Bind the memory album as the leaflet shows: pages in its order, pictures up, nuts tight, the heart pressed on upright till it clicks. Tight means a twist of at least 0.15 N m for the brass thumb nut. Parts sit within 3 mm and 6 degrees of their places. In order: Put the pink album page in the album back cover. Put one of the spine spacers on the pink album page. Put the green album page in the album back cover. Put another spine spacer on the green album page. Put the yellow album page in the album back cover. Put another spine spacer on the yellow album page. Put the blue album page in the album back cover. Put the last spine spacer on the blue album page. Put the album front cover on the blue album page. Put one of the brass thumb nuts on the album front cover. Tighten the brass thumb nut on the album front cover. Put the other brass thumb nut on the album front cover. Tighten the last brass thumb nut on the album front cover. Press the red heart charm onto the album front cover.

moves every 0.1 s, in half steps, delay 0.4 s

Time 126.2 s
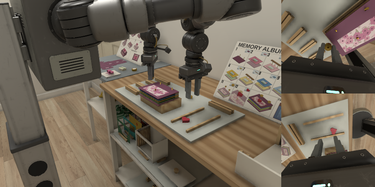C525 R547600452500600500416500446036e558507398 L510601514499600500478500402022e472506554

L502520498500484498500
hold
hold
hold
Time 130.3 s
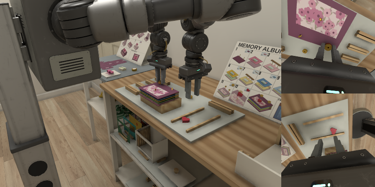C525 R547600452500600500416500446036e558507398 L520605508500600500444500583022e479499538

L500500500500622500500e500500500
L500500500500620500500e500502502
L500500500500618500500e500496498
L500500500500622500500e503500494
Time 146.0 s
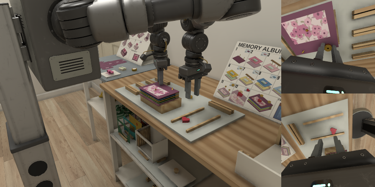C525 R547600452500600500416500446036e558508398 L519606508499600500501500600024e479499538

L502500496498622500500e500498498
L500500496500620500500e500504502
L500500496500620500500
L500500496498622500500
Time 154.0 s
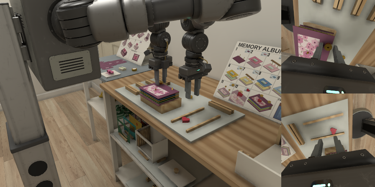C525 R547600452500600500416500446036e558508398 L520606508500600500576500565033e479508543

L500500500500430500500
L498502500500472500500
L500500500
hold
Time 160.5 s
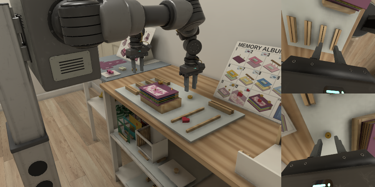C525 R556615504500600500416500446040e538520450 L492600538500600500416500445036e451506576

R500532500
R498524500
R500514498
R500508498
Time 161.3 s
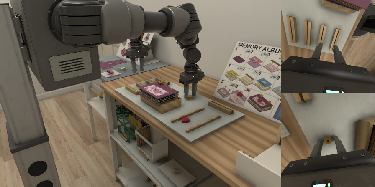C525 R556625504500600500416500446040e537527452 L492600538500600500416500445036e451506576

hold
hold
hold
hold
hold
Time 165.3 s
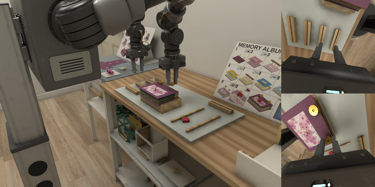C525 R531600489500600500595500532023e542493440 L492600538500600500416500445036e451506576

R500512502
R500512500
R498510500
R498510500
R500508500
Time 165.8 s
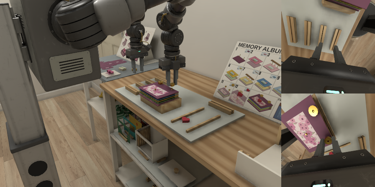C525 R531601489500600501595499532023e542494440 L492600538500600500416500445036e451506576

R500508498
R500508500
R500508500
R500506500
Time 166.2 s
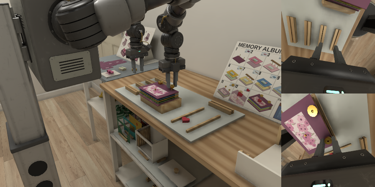C525 R531604489500600501595499532023e542496441 L492600538500600500416500445036e451506576

R500500500
hold
hold
hold
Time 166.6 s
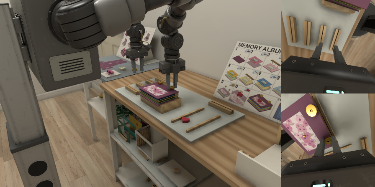C525 R531605489500600501595499532023e543497441 L492600538500600500416500445036e451506576

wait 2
R500500500500548502500
R500500500498594502500
R500500500498612502500
R500502500498614500500
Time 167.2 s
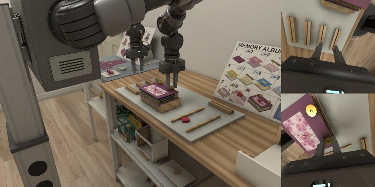C525 R531605489500600501595499532023e543497441 L492600538500600500416500445036e451506576

R500502500500614500500e509524493
R498502500500616500500
R498502500500614500500
R498502500500614502500
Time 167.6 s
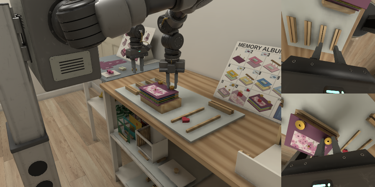C525 R531605489500600500595500468022e544501439 L492600538500600500416500445036e451506576

R498502500500614502500e507522493
R498502500500614500500
R498502502500614500500
R498502502500614502500e500504500
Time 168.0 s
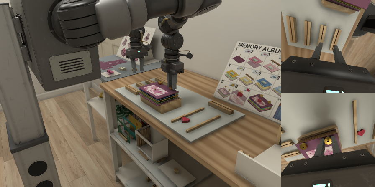C525 R531605489500600500538500407022e546506437 L492600538500600500416500445036e451506576

R498502502500614502500
R498502502500616500500e502500498
R498500502500612500500e500496500
R500502502500612500500e502500498
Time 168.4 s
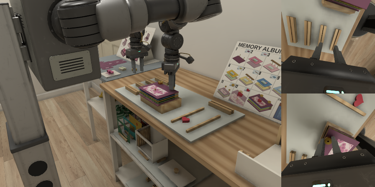C525 R531605489500600500455500410022e548512436 L492600538500600500416500445036e451506576

R500502502500614500500e502500498
R500502502500616500500
R500500502500614500500e502512498
R500502500500598500511
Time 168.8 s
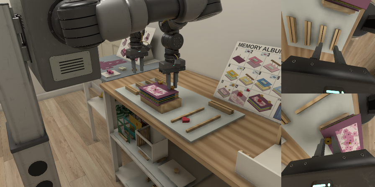C525 R531605489500600500403500474022e548511436 L492600538500600500416500445036e451506576

R500502500500518500500
R500502500500432500500
R500500500500388500500e495478506
R500498500500378500500
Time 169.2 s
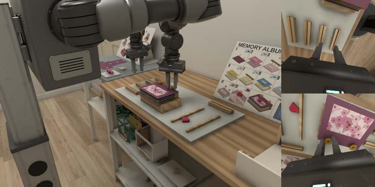C525 R531605489500600500416500554022e548513436 L492600538500600500416500445036e451506576

R498498500500376500500e493470507
R498498500500380500500
R500500498500382500500
R500500498500380500500e491470507
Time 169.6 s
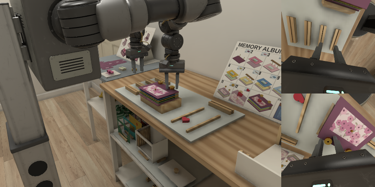C525 R531605489500600500400500510033e548511436 L492600538500600500416500445036e451506576

R500500500500378500500
R500498500500380500500
R500498500500378500500
R500498500500378500500e487474513
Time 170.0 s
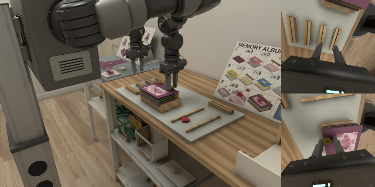C525 R531605489500600500430500428033e546506438 L492600538500600500416500445036e451506576

R500500500500380500500
R500500500502380500500e496490504
R498500500500380500500e500500500
R500500498500380500500e502500496
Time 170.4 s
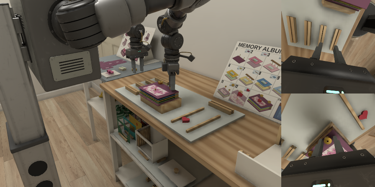C525 R531605489500600500513500401033e544500440 L492600538500600500416500445036e451506576

R500500500500380500500e502502496
R500500500500380500500
R500500500500378500500e500500500
R500498500500380500500
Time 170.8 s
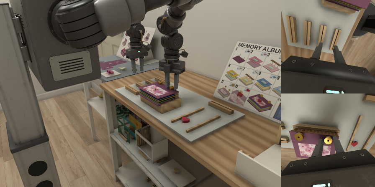C525 R531605489500600500585500448033e542497441 L492600538500600500416500445036e451506576

R500500500500378500500e504506496
R500500500500378500500
R500500498500380500500e502502498
R500500500500378500500
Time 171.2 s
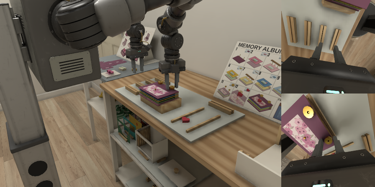C525 R531605489500600500594500534033e542497441 L492600538500600500416500445036e451506576

R500500500500378500500
R500500500500388500500
R500498500500428500500
hold
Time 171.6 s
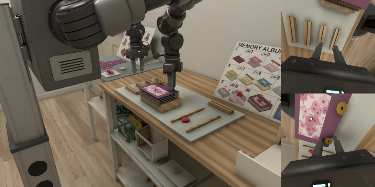C525 R531605489500600500532500595033e542497441 L492600538500600500416500445036e451506576

R500500500
hold
R500500500500500500500
hold
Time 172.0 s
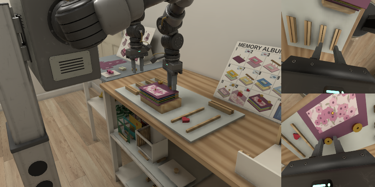C525 R531605489500600500468500595033e540494443 L492600538500600500416500445036e451506576

R500500500500526500467
R500500498500574500500
R500500498500608500500
R500500500500620500500
R500500500500622500500
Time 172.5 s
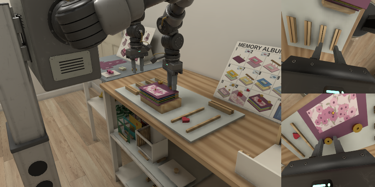C525 R531605489500600500468500595033e540494443 L492600538500600500416500445036e451506576

R500500500500620500500
R500500498500620500500e511524489
R498500498500622500500
R498500498500620500500
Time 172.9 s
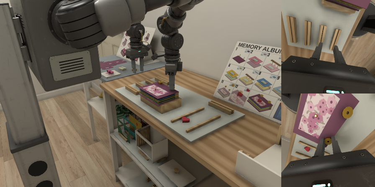C525 R531605489500600500536500593022e543498441 L492600538500600500416500445036e451506576

R500500498500620500500
R500500500500620500500e507520493
R500500500500620500500
R498500500500622500500
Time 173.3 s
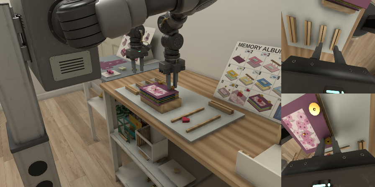C525 R531605489500600500595500531022e545504438 L492600538500600500416500445036e451506576

R498500500500620500500e507516493
R500500500500620500500e502502498
R498500500500620502500e500498500
R498500500500622500500e500496500
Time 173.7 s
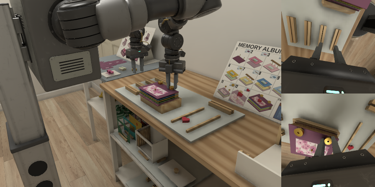C525 R531605489500600500583500445022e547509437 L492600538500600500416500445036e451506576

R498500502500622500500
R498500502500622500500e502500498
R498500502500620502500e500498500
R498500502500620500500e502494498
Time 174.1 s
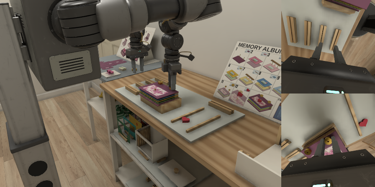C525 R531605489500600500509500400022e548511436 L492600538500600500416500445036e451506576

R498500502500622500500e500504500
R500500502500622500500e502500498
R500500500500620500500e500498500
R500500500500620500500
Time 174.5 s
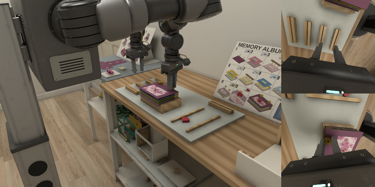C525 R531605489500600500428500431022e548511436 L492600538500600500416500445036e451506576

R500500500502622500500
R500500500502566500511
R500500500500472500500e498488504
R500500500500404500500
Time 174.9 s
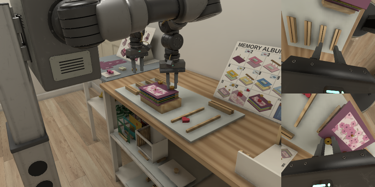C525 R531605489500600500401500513022e547511436 L492600538500600500416500445036e451506576

R500498500500382500500
R500500500500378500500e495476506
R500500500500378500500
R500500500500380500500e491468509
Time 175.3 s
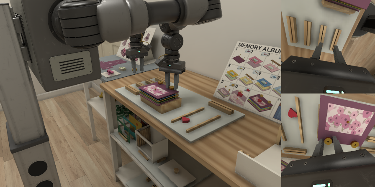C525 R531605489500600500414500551033e548513436 L492600538500600500416500445036e451506576

R498500498500378500500
R500498500500380500500
R500498500500378500500
R500498500500380500500e489472511
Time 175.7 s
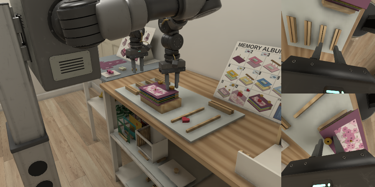C525 R531605489500600500406500466033e547508437 L492600538500600500416500445036e451506576

R500500498500378500500
R500500500502378500500
R500500500502378500500e496488502
R500498500500382500500
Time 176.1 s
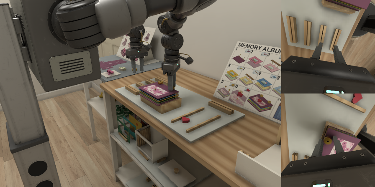C525 R531605489500600500468500405033e545503439 L492600538500600500416500445036e451506576

R500500500500380500500e498496502
R500500500500378500500e500500500
R500500498500380500500e502504498
R500500498500380500500
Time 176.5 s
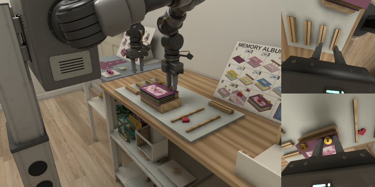C525 R531605489500600500554500416033e543498441 L492600538500600500416500445036e451506576

R500500500502378500500e500500500
R500498500502380500500e505504494
R498500500500382500500e502502498
R500500498500406500500
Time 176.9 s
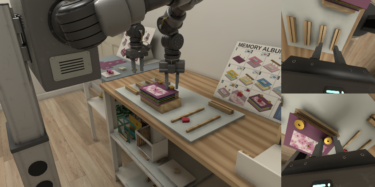C525 R531605489500600500599500490033e542498441 L492600538500600500416500445036e451506576

R500500500500452500500
hold
hold
hold
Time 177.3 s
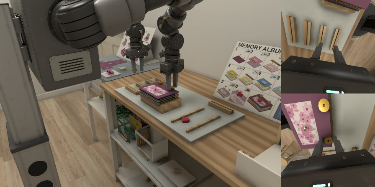C525 R531605489500600500570500571033e542497441 L492600538500600500416500445036e451506576

R500500500500550500467
R500500500500600500500
R500500498500620500500
R500500498500622500500
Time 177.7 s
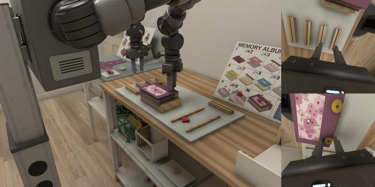C525 R531605489500600500554500584033e542497442 L492600538500600500416500445036e451506576

R500500500500622500500
R500500500500622500500e509524491
R500500500500620500500
R498500500500620502500
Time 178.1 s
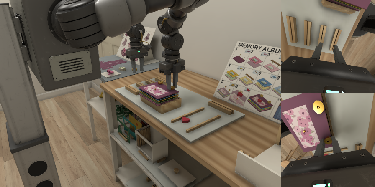C525 R531605489500600500591500542024e544501440 L492600538500600500416500445036e451506576

R498500500500620502500
R500500500500622500500e507522493
R500500500500622500500
R500500500500620500500e500504500
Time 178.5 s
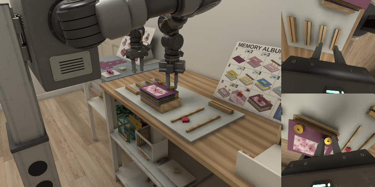C525 R531605489500600500589500454023e546506437 L492600538500600500416500445036e451506576

R498500500500622502500
R498500500500622502500e500496500
R498500500500622502500e500496500
R498500500500620500500e495496506
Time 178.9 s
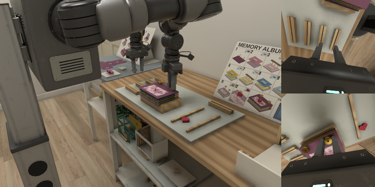C525 R531605489500600500520500402023e548512436 L492600538500600500416500445036e451506576

R498500500498620500500e500502502
R500500500500622502500e500498500
R500500502500622502500e500498500
R500500502500622500500
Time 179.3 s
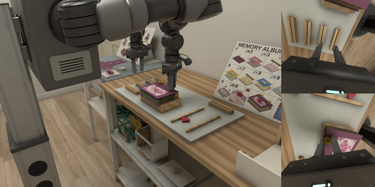C525 R531605489500600501436500423023e548511436 L492600538500600500416500445036e451506576

R500500500500620500500e502512496
R500500500500602500510e500500500
R498500500500520500500e498488504
R498500500500432500500
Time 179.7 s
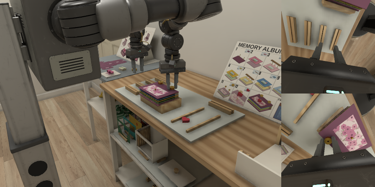C525 R531605489500600500400500502023e548511436 L492600538500600500416500445036e451506576

R500500500500388500500e493470507
R500500500500380500500
R500498500500380500500
R500500500500380500500e493472505
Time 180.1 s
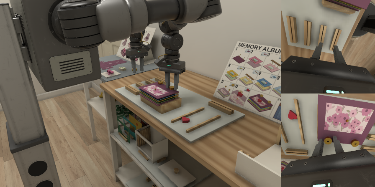C525 R531605489500600500418500558033e548512436 L492600538500600500416500445036e451506576

R500500500500380500500
R500500500500380500500
R500500500500378500500e489472509
R500498498500378500500
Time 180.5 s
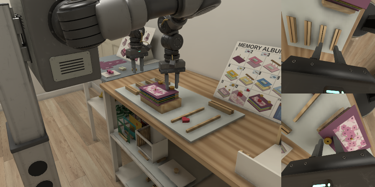C525 R531605489500600500403500476033e546506438 L492600538500600500416500445036e451506576

R500498500500380500500
R500498500500380500500e496490504
R500500500500380500500e500498500
R500500500502378500500e500500500
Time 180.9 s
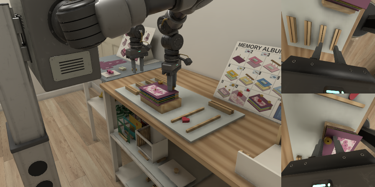C525 R531606489500600500458500409033e544501440 L492600538500600500416500445036e451506576

R500500500502378500500e500496498
R500500498500378500500e500500500
R500500498500380500500e502504498
R498500500500380500500
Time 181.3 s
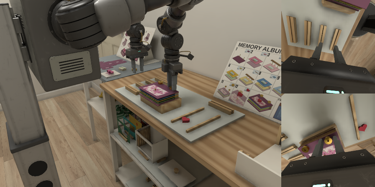C525 R531605489500600500544500410033e542498441 L492600538500600500416500445036e451506576

R500500500500380500500e500500500
R500498500500380500500
R500500500500380500500e502504498
R500500500502380500500e504508496
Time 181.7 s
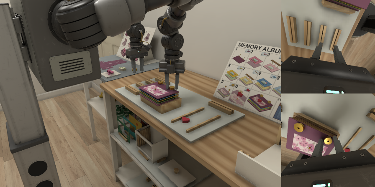C525 R531605489500600500598500479033e542498441 L492600538500600500416500445036e451506576

R500500500502380500500e505504494
R500500498500380500500
R500500500500380500500
R498498502500386500500
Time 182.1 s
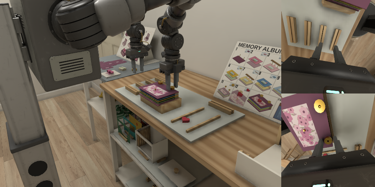C525 R531605489500600500578500563033e542497442 L492600538500600500416500445036e451506576

R498498500500428498500
R500500498500474500500
R502500500500496500500
hold
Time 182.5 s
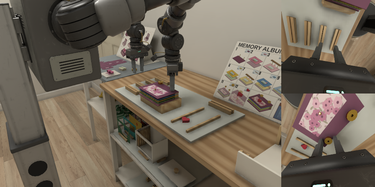C525 R531606489499600500500500600033e541496442 L492600538500600500416500445036e451506576

R500500500500508500467
R498500500500550500500
R498500500500596500500
R500500500500618500500
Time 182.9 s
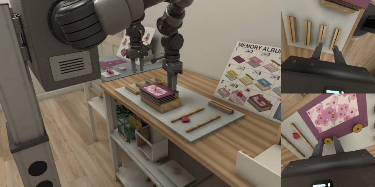C525 R531605489500600500468500595033e540494443 L492600538500600500416500445036e451506576

R502500498500620500500
R500500498500618500500
R500500500500620500500
R498500502500620500500e509524493
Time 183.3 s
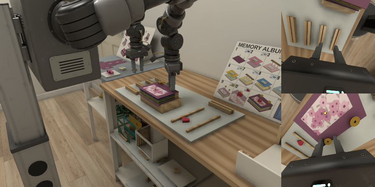C525 R531605489500600500503500600033e541496442 L492600538500600500416500445036e451506576

R498500502500620500500
R498500500500620500500
R498500500500620500500
R500500500500620500500
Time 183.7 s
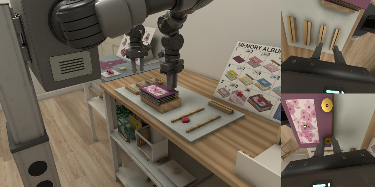C525 R531605489500600500580500560024e545502439 L492600538500600500416500445036e451506576

R500500500500620500500e507522493
R500500500500622500500
R500500500500620500500e500504500
R498500500500620500500
